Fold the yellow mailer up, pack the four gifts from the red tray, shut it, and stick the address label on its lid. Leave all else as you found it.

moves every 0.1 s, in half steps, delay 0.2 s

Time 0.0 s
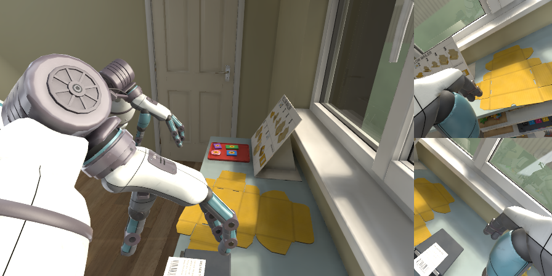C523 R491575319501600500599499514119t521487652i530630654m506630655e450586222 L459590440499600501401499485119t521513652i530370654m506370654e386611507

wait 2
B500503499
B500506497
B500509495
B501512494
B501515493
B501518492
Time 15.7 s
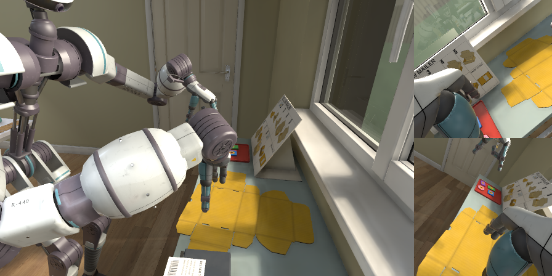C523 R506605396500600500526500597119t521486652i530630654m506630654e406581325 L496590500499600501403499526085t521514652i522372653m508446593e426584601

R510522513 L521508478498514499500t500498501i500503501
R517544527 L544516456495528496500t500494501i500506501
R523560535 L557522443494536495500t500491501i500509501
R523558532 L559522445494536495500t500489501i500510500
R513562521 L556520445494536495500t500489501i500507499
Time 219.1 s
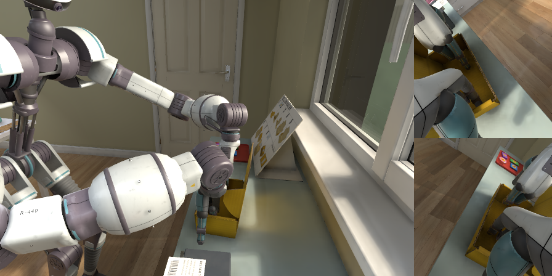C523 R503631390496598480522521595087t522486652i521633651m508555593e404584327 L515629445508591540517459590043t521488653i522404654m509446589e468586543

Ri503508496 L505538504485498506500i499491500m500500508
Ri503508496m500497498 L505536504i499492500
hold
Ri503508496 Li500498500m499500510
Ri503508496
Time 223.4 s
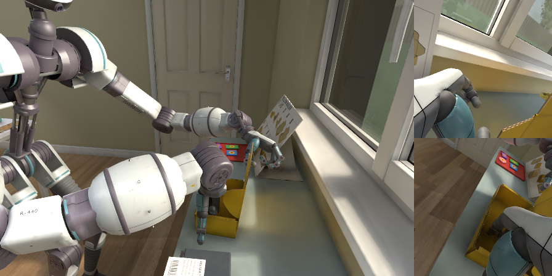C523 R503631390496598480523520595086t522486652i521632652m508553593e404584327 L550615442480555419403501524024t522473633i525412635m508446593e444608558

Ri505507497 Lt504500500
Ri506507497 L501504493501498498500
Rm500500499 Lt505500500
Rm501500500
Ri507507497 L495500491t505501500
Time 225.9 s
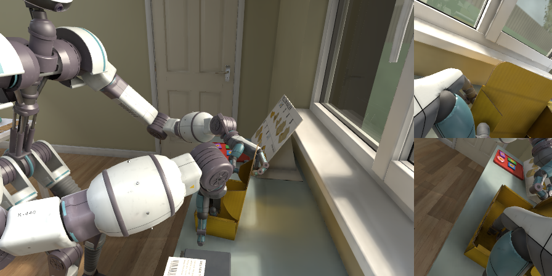C523 R503631390496598480524520595087t522486652i521633651m508554593e403584326 L533613426482553417402500521014t525466632i526418634m508445585e438616554

Li500502500m500500501
Lt499498500
Lt499497500i500502500
Ri507504499 Lt500497499i500503499
Lt501496499i501504499m500500499
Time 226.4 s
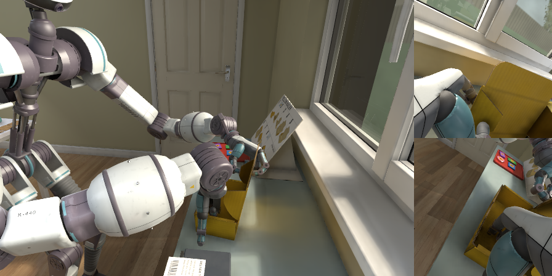C523 R503631390496598481524520595087t522486652i521633651m508554593e403584326 L534613426482553417402500521012t524465633i526419634m508445585e438616553

Lt501496499m500500498
hold
Lt500499500i500501500m501500500
Rm500499500 Lt500502500i500499500m500500502
Li500498500
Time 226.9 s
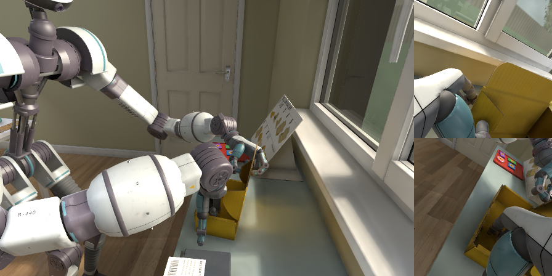C523 R503631390496598481524520595087t522486652i522633651m508554593e403584326 L534613426482553417402500521008t524462632i527421634m509445584e438616553

Ri507503499 Lt500503500i500498500
Lt500503501i499498500
Lt500504500i499497500
Lt500504500i499497500
Lt500503501
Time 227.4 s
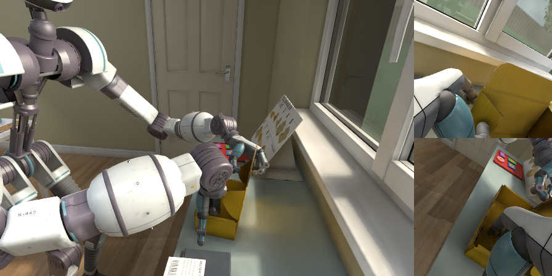C523 R503631390496598481524520595086t522486652i522632652m508554593e403584326 L534613426482553417402500521013t524466633i526419634m509445586e438616554

Lt500502501
Li500499500
L495504503t500505501i499496500m500500502
L485502511t501503500i500498500m500500504
L480502528t500506501i499496501m500500505
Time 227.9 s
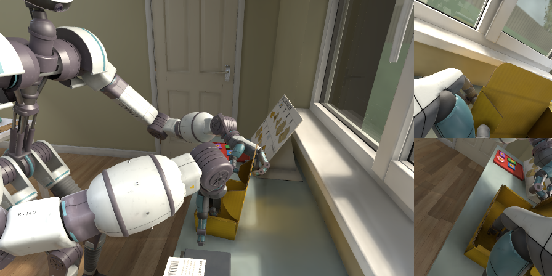C523 R503631390496598481524520595086t522486652i522632652m508554593e403584326 L534613426482553417402500521019t524469633i526416634m509445586e438616554

L481500542t501503500m500500504
Rm500500499 L495500563t500507500i499495500m500500503e481484557
L510500576t499507502i499494502m500500502e488476562
Ri506504498 L516500560t499503502
L510502526t500499502i500498502
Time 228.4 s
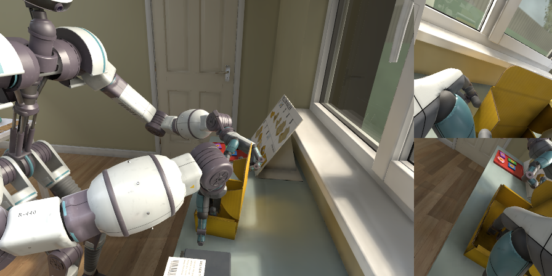C523 R503631390496598481524520595086t522486652i523632652m508554593e404584327 L530612436482553417402500521030t524478633i524408636m509446592e434615562

Ri505504498 Li500501500
R494532498
Lt500499500
Lt500499499
Ri504504498m500499500 L513506490500504500500t500496498i501504498
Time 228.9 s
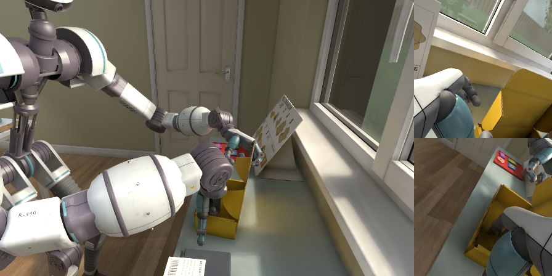C523 R503631390496598481524519595087t522486652i523632652m508555593e404584327 L531612442482553417402500521032t524478636i524406637m508446592e433612568

L529506474500510500500t500496499i501504499m500500499
Ri504504498 L530506460t500499498i500501498m500500501
L515506453502504501500t500497499i500503499
L500506453t501496498i501505498m500500499
Ri504504498 L494502451500500500500t501490498i502510497m500501496
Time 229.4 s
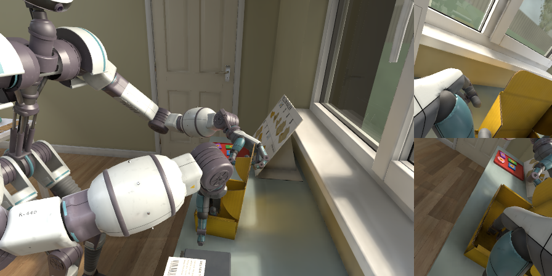C523 R503631390496598481524520595087t522486652i522632652m508554593e404584327 L535612437478553418403500526027t524475634i524409636m508446593e437611563

Rm501499500 L496504455t502488497i502512496
Ri503504498 L502504463t501489497i501510497m500500496
Ri503504498 L506504474t500495499i500504500m500500496
Ri503504498m500499500 L508504484t500499500i500500501m500500496
Ri503504498 L509504489t500499501i500500502m500500496
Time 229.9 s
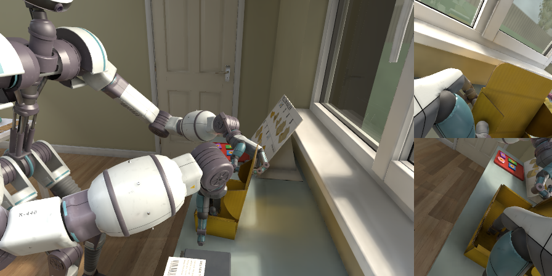C523 R503631390496598481523520595086t522486652i522632652m509554593e404584327 L534612426478553418403500526008t525463630i527422631m509446588e440613555

L509504489t500501502i500499502m500500496
Ri503504498 L509506489t500499501i500500501m500499498
Ri503504498 L509506492t500498501i500501501m500499501
Rm499500500 L508504494i500502500m500500503
L505504494i500502500m500500504
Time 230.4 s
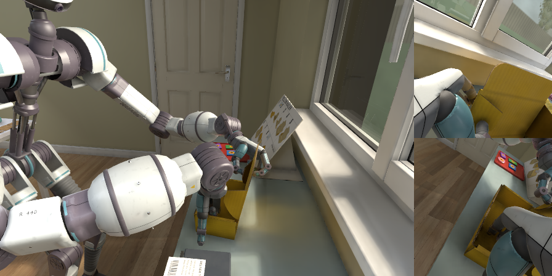C523 R503631390496598481523520595086t522486652i522632652m509554593e404584327 L535613425478553418403500526008t524463632i527422634m509446582e441614553

Lt500497500i500502500
Lt500501500i500500501m500500510
Li500503501
Lt500501500i500504501
Ri505505498 Lt500499500i500499500
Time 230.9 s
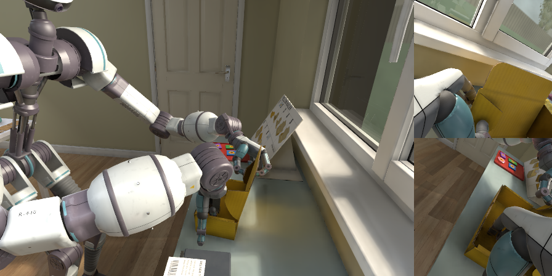C523 R503631390496598481523520595086t522486652i521632652m508554593e404584326 L536612425478553418403500526006t524462633i527424635m509446587e442613552

Rm501500500 Lt501492498i501505497m500499501
Lt501485495i502511494m500499498
Lt502482493i503515492m500500496
Ri506504498 Lt501487494m500500496
Lt501488495i502512495m500500496
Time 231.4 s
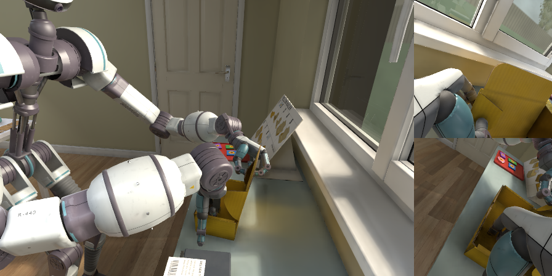C523 R503631390496598481524520595086t522486652i521632651m509554593e403584326 L536613424478553418403500526000t525455631i527429633m509446587e442613552

Lm500500496
Lt501488495m500500496
Lt502487494m500499497
Lt501490495i502509495
Ri506504498m499500500 Lt501496498i501504498m500500501
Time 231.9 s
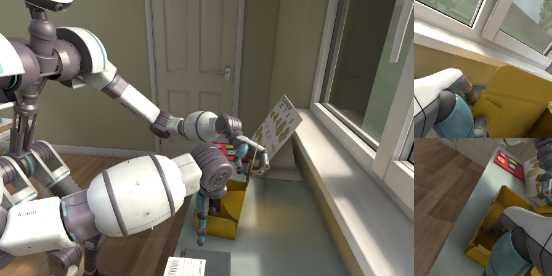C523 R503631390496598481524520595086t522486652i521632651m509554593e403584326 L536612424478553418403500526000t525454632i528431634m509446581e442613552

Lt500501500i500499500m500501502
hold
Lt500501500
Lt500501500i500499500
Ri507504498 Lt500503500i499497500
Lt500508502i499491501m500500503
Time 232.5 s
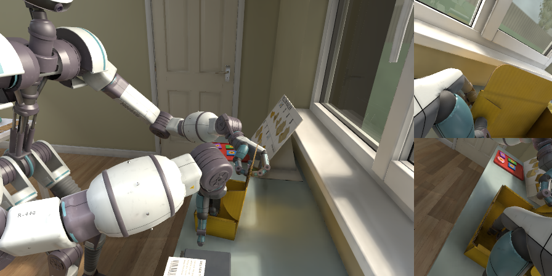C523 R503631390496598481524519595087t522486652i521633651m508555593e403585326 L535613424478553418403500526000t524456632i528430634m509446582e442613552

Rm501499500 Lt500512502i498488501m500502505
Ri506504499 Lt500515501i498488501m500499510
Lt500513500m500498510
Lt500509500m500497509
Lt500503500i500497500m500498508
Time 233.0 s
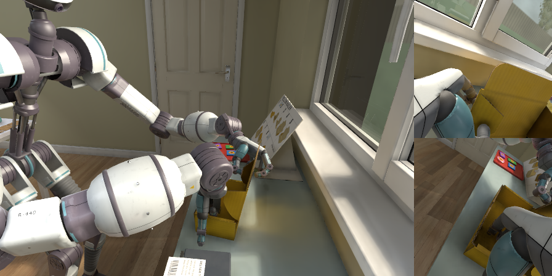C523 R503631390496598481524520595086t522486652i522632652m509554593e403584326 L536613424478553418403500526019t524471633i526416635m509447587e442613552

Rm500500499 L495506496500504500500t500499500i500497500m499498508
L487504500500506500500t500499500i499495500
Ri506503499 L484504516t500501500i499496500
Ri506503499 L485502534t500501500
Ri506503499 L500502560t499503504i499496502
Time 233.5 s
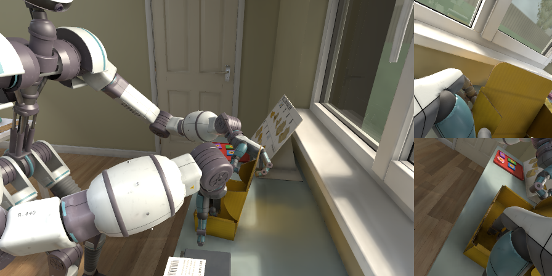C523 R503631390496598481524519595087t522486652i522633651m509554593e403584326 L534612426477553419404500528027t524475633i525410635m508445596e441613553

Ri506503499m499499500 L517500576m500500498
Ri506503499 L521500556t500502502m501501495
L512502523
hold
Lm500501499
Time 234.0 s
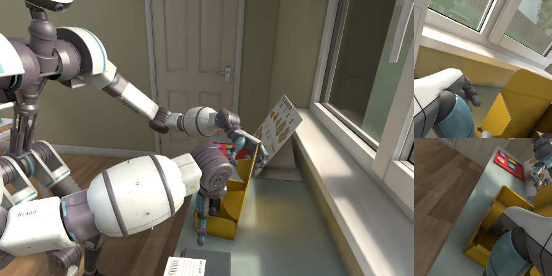C523 R503631390496598481524520595086t522486652i522632652m508554593e403585326 L535612439476553419404500528033t523478636i524406637m508445595e438611563

L503502500
Rm501500500
hold
L503502500
hold
Ri505503499
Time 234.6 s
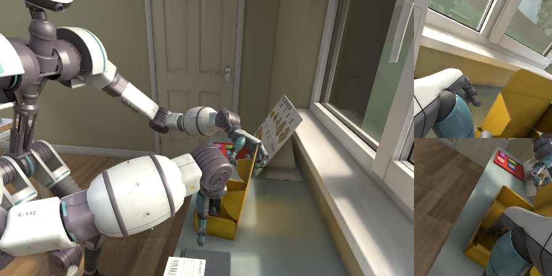C523 R503631390496598481524519595086t522486652i522632652m509554593e403585326 L535612439476553419404500528032t524478636i524406637m509446593e438611563

Rm500501500 L503504500
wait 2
R492498501486508507500 L497494526t499503505i499497505
R487466500488516505500i505503499 L491486552t498504507i498496508
R490438497496514502500m499499500 L485480568t498503506
R492426491508506496500i498502499m500499500 L480484569500502500500e476476558
R491432482521500494500i496500500 L479490566505508497500t498500501
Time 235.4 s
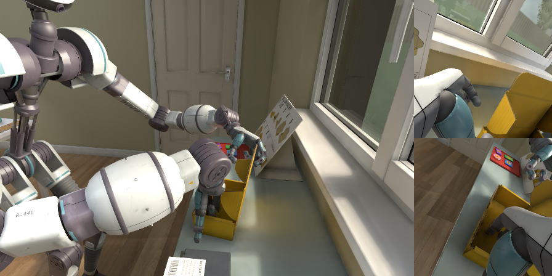C523 R502627389493598479530522593086t522486652i526631653m509555593e403584325 L534610446476553419404500528037t523482641i522402644m509446593e436610568

R492442478524500493500i496499500 L479498563510514490500t499500501
R489460478517500496500 L479498560516520484500t501501501
R482474480507502498500 L478498565521524481500t501501500
R477482484504512498500 L477498566522526479500
R477480484505526497500 L473498564522526479500
